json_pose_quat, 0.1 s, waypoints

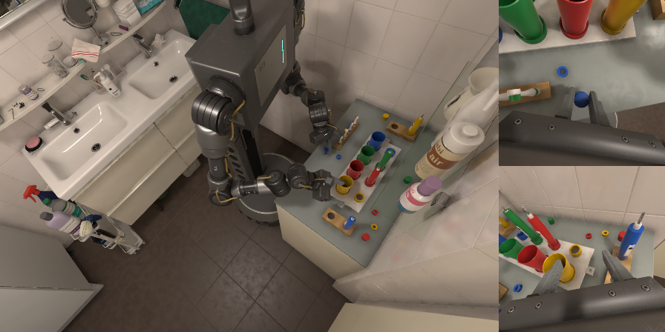R 482 -170 124, 76 26 -59, 33 -95 0, 74. L 356 33 50, 34 -23 -91, -55 -84 0, 25. Base. Camera 470 -590 1093, -34 34 -88, 87 47 -16
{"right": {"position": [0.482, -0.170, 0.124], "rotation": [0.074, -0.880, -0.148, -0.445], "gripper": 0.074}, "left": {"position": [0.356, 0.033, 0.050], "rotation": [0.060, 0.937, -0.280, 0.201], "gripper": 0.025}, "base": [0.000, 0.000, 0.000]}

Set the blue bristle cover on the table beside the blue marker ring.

{"right": {"position": [0.482, -0.169, 0.124]}, "left": {"position": [0.356, 0.035, 0.035], "rotation": [0.058, 0.938, -0.274, 0.203], "gripper": 0.015}}
